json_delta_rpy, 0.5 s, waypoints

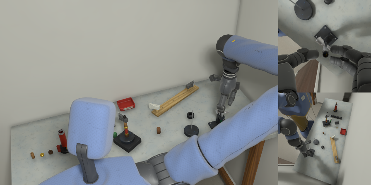R 439 -685 147, 0 0 -100, 65 -76 0, 25, tips 0 -24 159, 15 23 160, -15 23 160. Base. Camera -548 7 1211, 74 -21 -64, -32 -95 -5

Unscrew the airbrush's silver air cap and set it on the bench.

{"arm": {"position": {"x": 1.1, "y": 0.0, "z": 1.4}, "rotation": {"roll": 0.0, "pitch": -0.1, "yaw": 0.0}, "grip": 0.09, "thumb": {"thumb_x": 0.0, "thumb_y": 5.0, "thumb_z": 0.0}, "index": {"index_x": 0.0, "index_y": -5.0, "index_z": 0.0}, "middle": {"middle_x": 0.0, "middle_y": -5.0, "middle_z": 0.0}}, "base": {"forward": 0.0, "left": 0.2, "turn_left": 0.0}}
